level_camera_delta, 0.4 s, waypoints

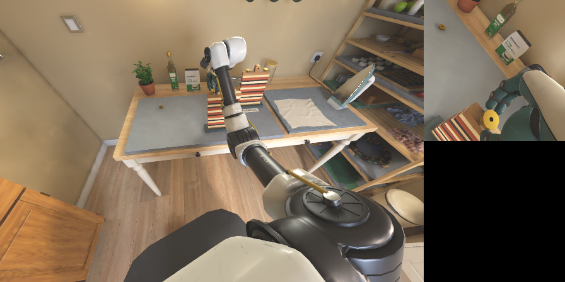R 16 372 622, 2 100 0, -47 1 88, 28, tips 14 26 124, 24 68 125, 7 69 125, -10 43 57, -22 42 51. Base. Head -29 49. Camera 666, 1 78 63, 100 -2 0

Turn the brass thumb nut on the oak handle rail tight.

R499499501500424501494t501504501i500495500m500496501r500498510l501497508 B500500500
